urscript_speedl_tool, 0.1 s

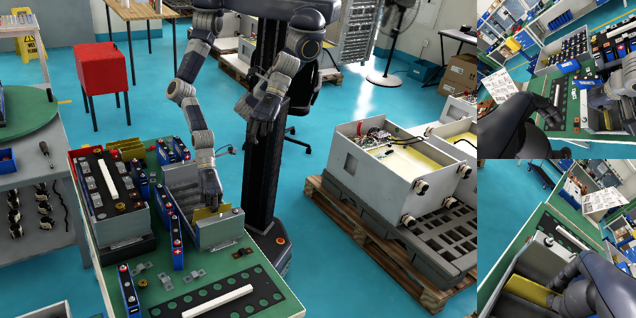R -37 870 1007, -3 100 -8, 35 -6 -93, 0, tips 15 38 125, 24 51 126, 6 53 125, -10 42 57, -22 41 53. L 96 607 1057, 0 100 0, 53 0 85, 40, tips 15 -19 124, 24 -74 126, 6 -74 125, -10 -40 66, -21 -39 59. Base. Camera 962, 3 55 83, 100 -6 0

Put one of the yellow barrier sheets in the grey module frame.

speedl(in_tool([-0.020, -0.002, 0.042, 0.06, 0.23, -0.03]), a=5) # right
rq_move(255) # right
set_thumb([0.000, 0.000, 0.000]) # right
set_index([0.000, 0.000, 0.000]) # right
set_middle([0.000, 0.000, 0.000]) # right
set_ring([0.000, 0.000, 0.000]) # right
set_little([0.000, 0.000, 0.000]) # right
speedl(in_tool([0.000, 0.000, 0.000, 0.00, 0.00, 0.00]), a=5) # left
rq_move(148) # left
set_thumb([0.000, 0.000, 0.000]) # left
set_index([0.000, 0.000, 0.000]) # left
set_middle([0.000, 0.000, 0.000]) # left
set_ring([0.000, 0.000, 0.000]) # left
set_little([0.000, 0.000, 0.000]) # left
set_base([0.000, 0.000, 0.00])
